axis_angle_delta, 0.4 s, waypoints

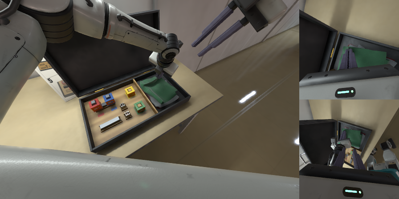R 499 -128 1091, 10 51 -85, -72 -55 -42, 30. L 604 -3 866, 45 8 -89, -41 -86 -29, 2. Base. Head 6 54. Camera 142 7 1266, 58 6 -81, 10 -100 0

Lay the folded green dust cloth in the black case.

left position: -1.9 0.4 -1.8; rotation: -0.29 0.87 0.39 25.4; gripper: 0.0
base: 0.0 0.0 0.0
